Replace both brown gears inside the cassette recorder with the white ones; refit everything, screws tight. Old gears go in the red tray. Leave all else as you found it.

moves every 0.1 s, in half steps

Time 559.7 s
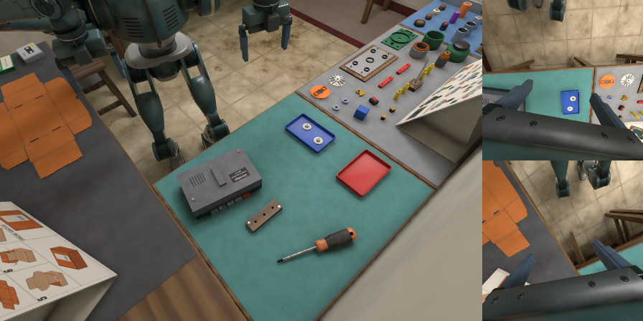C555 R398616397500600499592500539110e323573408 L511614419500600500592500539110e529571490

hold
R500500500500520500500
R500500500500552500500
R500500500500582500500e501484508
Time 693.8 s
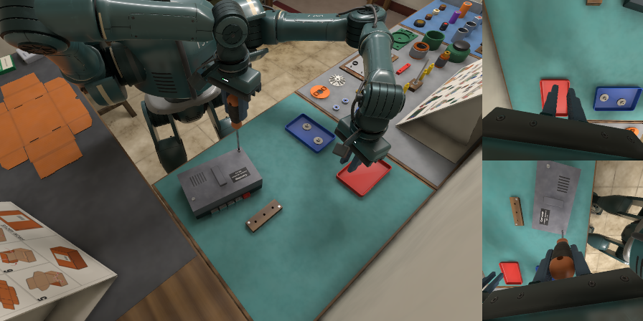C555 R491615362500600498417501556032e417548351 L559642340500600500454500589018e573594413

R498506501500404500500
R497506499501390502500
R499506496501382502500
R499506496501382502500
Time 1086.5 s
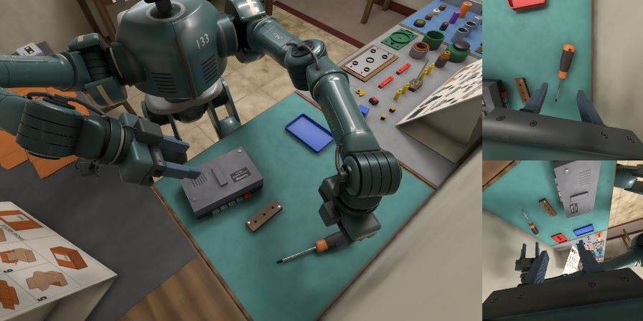C555 R472598317563574524459506591055e371560340 L540635297499600500532500405055e530589371

done
